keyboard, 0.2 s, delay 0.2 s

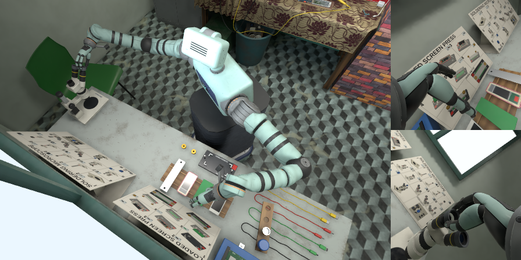R -662 880 868, -33 76 -55, -21 -63 -75, 28, tips 14 22 106, 18 63 106, 3 63 107. L -25 930 181, -19 95 25, 83 2 56, 81, tips 13 10 103, 18 -89 104, 3 -90 105. Base. Camera 1159, -5 89 46, 100 5 0

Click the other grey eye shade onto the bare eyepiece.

R> d1 f1 s1 x15
